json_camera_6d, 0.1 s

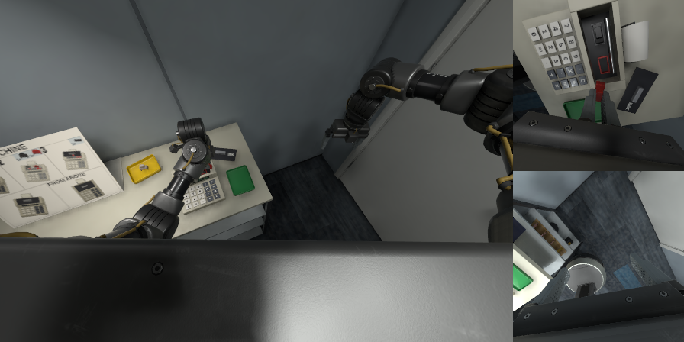R 316 -97 749, 0 48 88, 100 1 0, 110. L -200 -28 795, 0 47 88, 5 -88 47, 11. Camera 1603, 0 -48 -88
{"right": {"position": [0.316, -0.097, 0.749], "rotation": [0.011, -0.880, 0.476, 1.000, 0.010, -0.004], "gripper": 0.110}, "left": {"position": [-0.200, -0.028, 0.795], "rotation": [-0.999, -0.042, 0.022, 0.047, -0.882, 0.470], "gripper": 0.011}}

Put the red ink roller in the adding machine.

{"right": {"position": [0.316, -0.097, 0.749], "rotation": [0.011, -0.880, 0.476, 1.000, 0.010, -0.005], "gripper": 0.110}, "left": {"position": [-0.222, -0.032, 0.794], "rotation": [-0.982, 0.164, -0.089, -0.187, -0.867, 0.462], "gripper": 0.000}}
